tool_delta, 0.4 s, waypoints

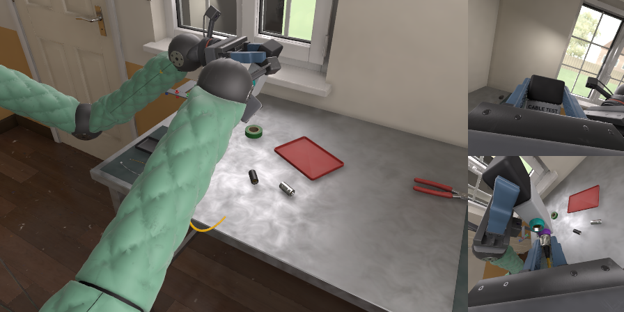R 10 370 705, 11 53 84, 70 56 -44, 19. L 70 288 747, 86 -18 -47, -49 -7 -87, 60. Camera 1578, 0 60 80, 100 0 0

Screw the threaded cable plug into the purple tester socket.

R499503500552501579481 L500500498500497500490
